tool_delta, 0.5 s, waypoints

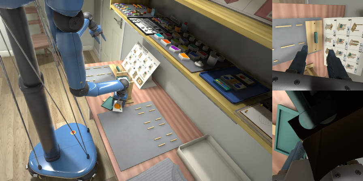R 15 925 913, -8 99 11, 99 7 7, 68. L -184 645 1362, 47 85 24, 84 -52 16, 46. Base. Camera 954, 11 64 76, 99 -17 0

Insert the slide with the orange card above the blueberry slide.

R506485485496502512499 B500500500
